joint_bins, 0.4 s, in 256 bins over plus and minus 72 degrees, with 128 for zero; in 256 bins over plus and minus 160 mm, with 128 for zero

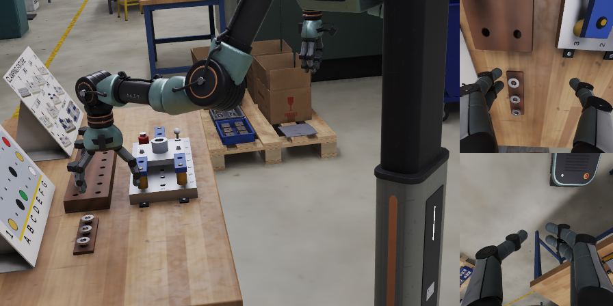R joints -8 40 116 41 -102 -78, 371 -370 163, 0 0 -100, -8 100 0, 28, tips 0 -23 145, 12 22 146, -12 22 146. L joints 11 26 77 25 -89 38, 468 420 59, 1 0 -100, -73 -69 -1, 109, tips 0 64 146, 12 -62 147, -12 -62 147. Torso joints 943. Base. Camera -669 1375 692, 58 -73 -37, -80 -60 -6

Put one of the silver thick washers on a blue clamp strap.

128 128 128 128 128 128 57 128 128 128 128 128 128 128 128 128 127 140 118 140 136 120 168 128 121 128 128 141 128 128 141 128 128 128 128 128
